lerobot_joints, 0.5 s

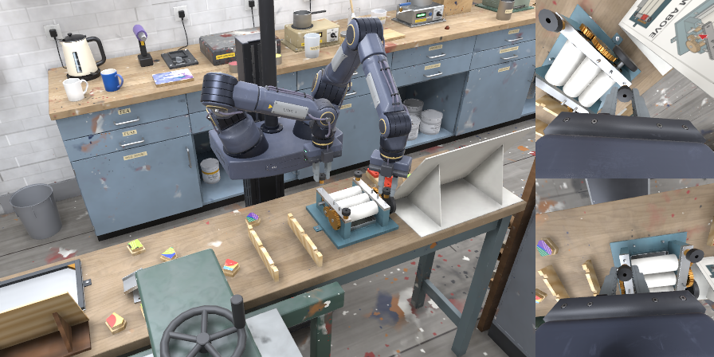R joints 4 52 53 106 -59 70 -98, 385 1 145, 0 0 -100, 5 100 0, 26. L joints -24 46 -22 83 -5 56 141, 540 141 145, 0 0 -100, 77 64 0, 24. Torso joints 585. Base. Camera 1437 -579 964, -77 29 -57, 38 92 -5
{"right_j1.pos": 3.5, "right_j2.pos": 52.3, "right_j3.pos": 52.5, "right_j4.pos": 106.3, "right_j5.pos": -59.0, "right_j6.pos": 70.3, "right_j7.pos": -98.1, "right_grip.pos": 23, "left_j1.pos": -24.2, "left_j2.pos": 45.8, "left_j3.pos": -22.3, "left_j4.pos": 83.0, "left_j5.pos": -5.0, "left_j6.pos": 56.1, "left_j7.pos": 140.7, "left_grip.pos": 22, "t1.pos": 585.4, "forward.pos": 0.0, "left.pos": 0.0, "turn_left.pos": 0.0}

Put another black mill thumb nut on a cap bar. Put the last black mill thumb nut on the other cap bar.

{"right_j1.pos": 3.3, "right_j2.pos": 54.5, "right_j3.pos": 49.9, "right_j4.pos": 108.2, "right_j5.pos": -62.6, "right_j6.pos": 66.6, "right_j7.pos": -96.3, "right_grip.pos": 0, "left_j1.pos": -23.3, "left_j2.pos": 48.4, "left_j3.pos": -22.1, "left_j4.pos": 83.8, "left_j5.pos": -4.6, "left_j6.pos": 52.7, "left_j7.pos": 140.5, "left_grip.pos": 0, "t1.pos": 585.4, "forward.pos": 0.1, "left.pos": 0.1, "turn_left.pos": 0.0}
